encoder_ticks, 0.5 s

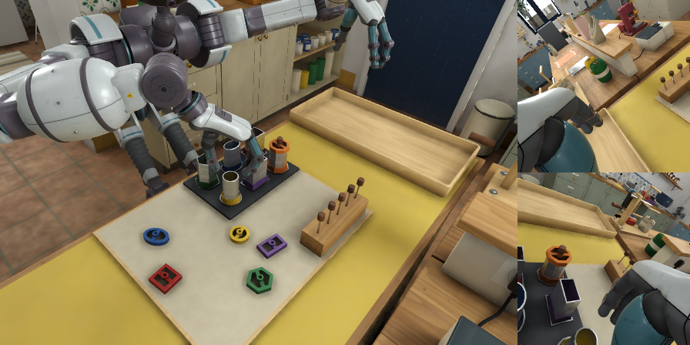R joints 134 57 -81 113 96 -65 7, 702 -144 143, 0 2 -100, 63 78 2, 49, tips 21 22 153, 30 92 155, 5 92 154. L joints 149 67 -76 114 86 -91 44, 673 323 296, 0 0 -100, -100 4 0, 119, tips 21 14 152, 30 -130 154, 6 -130 154. Torso joints 269. Camera 1202 -523 651, -56 52 -64, 66 75 4
3577,2699,1129,3338,3145,1309,2127,49,21,22,153,30,92,155,5,92,154,3740,2812,1181,3341,3022,1010,2545,119,21,14,152,30,-130,154,6,-130,154,269

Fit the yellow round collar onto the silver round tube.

3599,2692,1124,3311,3166,1298,2108,50,21,23,153,30,93,155,5,94,154,3745,2812,1179,3339,3024,1010,2545,119,21,14,152,30,-130,154,6,-130,154,266
